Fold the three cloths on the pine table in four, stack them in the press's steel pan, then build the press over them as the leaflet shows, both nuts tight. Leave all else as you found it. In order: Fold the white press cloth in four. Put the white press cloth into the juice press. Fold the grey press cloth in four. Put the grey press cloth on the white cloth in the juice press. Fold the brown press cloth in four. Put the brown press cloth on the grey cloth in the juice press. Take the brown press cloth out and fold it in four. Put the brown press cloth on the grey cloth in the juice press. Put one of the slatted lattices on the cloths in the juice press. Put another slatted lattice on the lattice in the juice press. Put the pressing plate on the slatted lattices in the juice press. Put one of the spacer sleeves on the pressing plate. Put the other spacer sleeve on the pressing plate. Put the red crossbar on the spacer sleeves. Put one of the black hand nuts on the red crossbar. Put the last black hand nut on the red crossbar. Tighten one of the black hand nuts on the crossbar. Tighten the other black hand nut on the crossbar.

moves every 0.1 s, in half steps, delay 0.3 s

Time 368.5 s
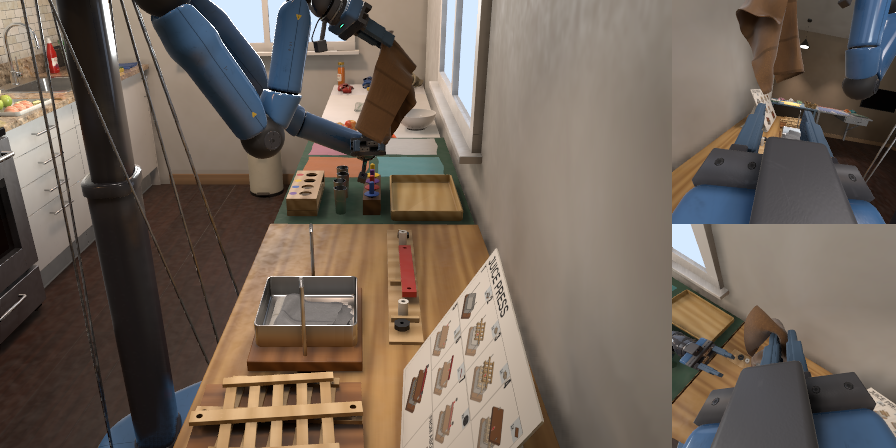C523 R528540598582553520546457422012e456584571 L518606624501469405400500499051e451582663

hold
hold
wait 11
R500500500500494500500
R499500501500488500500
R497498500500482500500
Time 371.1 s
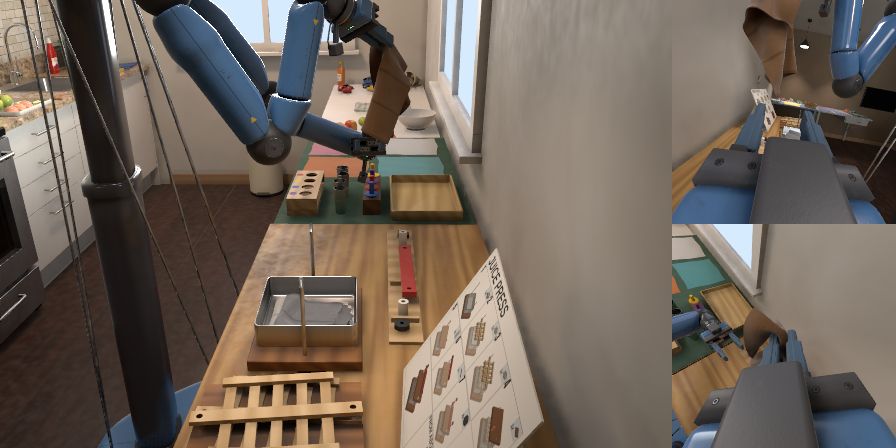C523 R527540599567553552574458447012e461584560 L518605624501469405400500499051e451582663

R497498500500474500500
R496500499500474500500
R494500500500472500500
R496498499500472500500
R497498497500472500500
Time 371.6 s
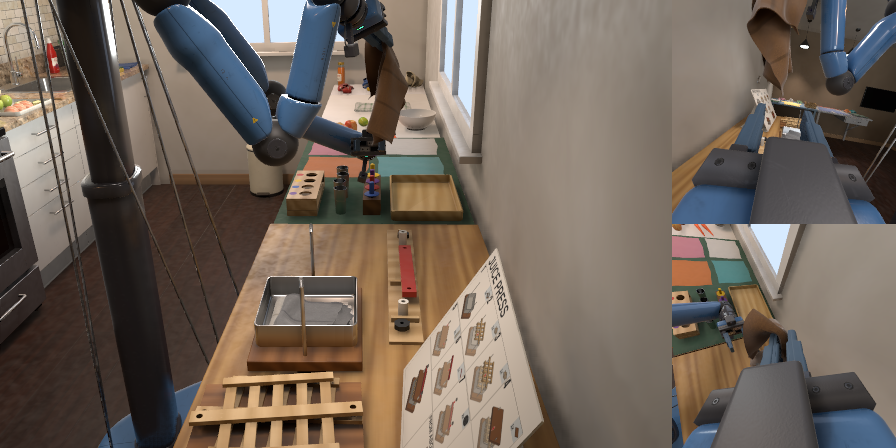C523 R526540599552553567585458468012e465583554 L518605624501469405400500499051e451582663

R497500500500472500500
R497500500500474500500
R496498499500474500500
R496500499500472500500
R497500497500476500500
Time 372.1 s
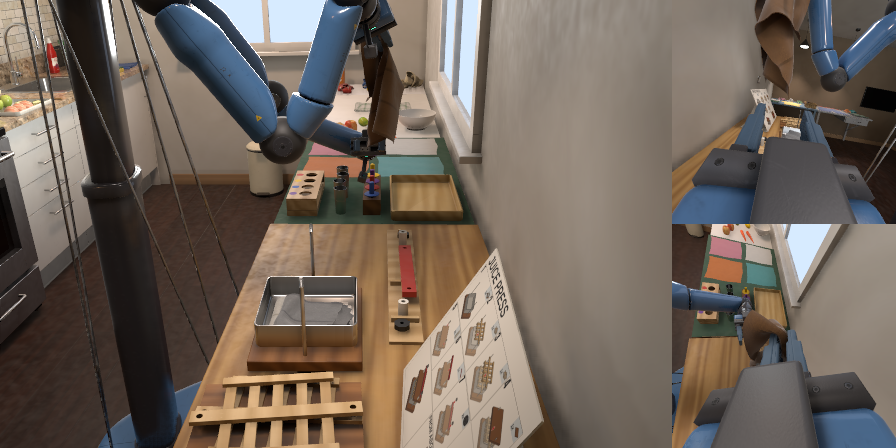C523 R525540599532553579590457492012e470581549 L518605624501469405400500499051e451582663

R497500497500480500500
R497500497500484500500
R499498499500488500500
hold
R499500501500498500500
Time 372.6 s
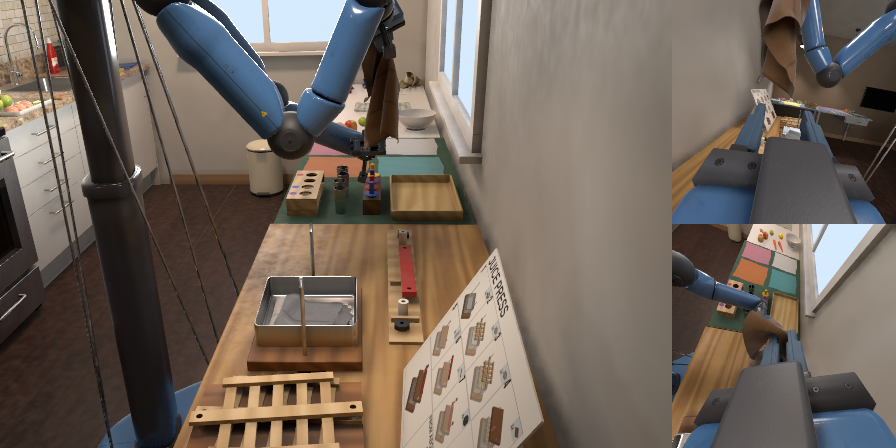C523 R524540598512553584589457514012e475577547 L518605624501469405400500499051e451582663

hold
hold
R499498499
hold
hold
R500500500
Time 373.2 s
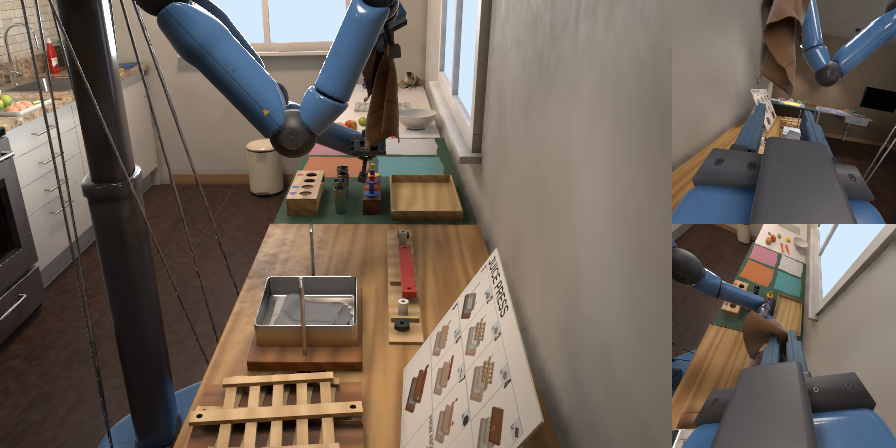C523 R524540598510553584589457516012e476577547 L518605624501469405400500499051e451582663

hold
hold
hold
hold
hold
